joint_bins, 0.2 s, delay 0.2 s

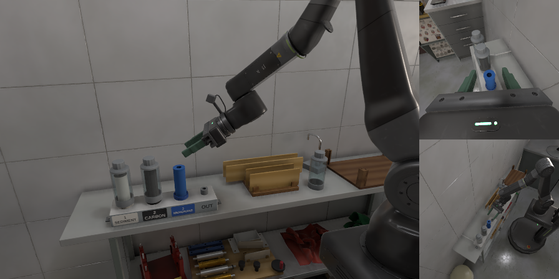R joints -37 31 94 83 33 73, 432 421 214, 19 82 -54, 98 -22 0, 59. Torso joints 463. Base. Camera -279 491 500, 92 -18 -34, -20 -98 -3

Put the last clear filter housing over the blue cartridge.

147 118 147 143 126 112 136 128 128 128 128
